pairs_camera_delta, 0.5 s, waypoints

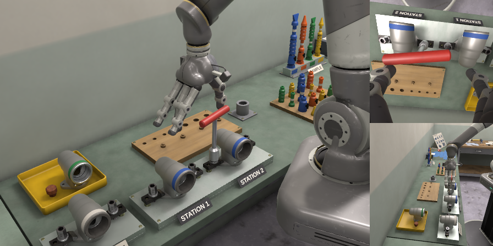R 42 -26 1101, 4 86 51, -74 37 -56, 140, tips 0 -82 175, 30 124 157, 0 81 178, -30 125 157. Camera 1567, -5 -86 -50

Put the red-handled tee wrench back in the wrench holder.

position x=+36 y=-1 z=-2 rotation rx=-0.5 ry=-1.8 rz=-1.5 grip=+1 thumb thumb_x=+0 thumb_y=+0 thumb_z=+1 index index_x=+0 index_y=-1 index_z=+0 middle middle_x=+0 middle_y=+0 middle_z=-1 ring ring_x=+0 ring_y=+0 ring_z=+0
